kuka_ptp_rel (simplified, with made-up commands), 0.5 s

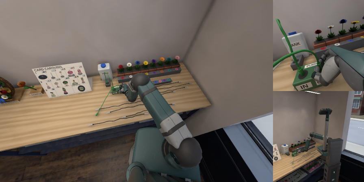R joints -40 74 93 -53 66, 543 457 58, 12 82 -56, 99 -11 5, 4, tips 20 33 105, 19 60 108, 6 45 62. Torso joints 775. Base. Head 10 57. Camera 9 185 893, 53 9 -84, 17 -99 0

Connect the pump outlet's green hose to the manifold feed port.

PTP_REL {A1 0.68, A2 -2.10, A3 3.10, A4 -0.96, A5 -0.10}
GRIP(10.4)
SET_thumb({thumb_x -2.0, thumb_y -2.4, thumb_z 1.1})
SET_index({index_x -1.2, index_y 5.2, index_z -0.2})
SET_middle({middle_x 0.0, middle_y -1.1, middle_z 9.8})
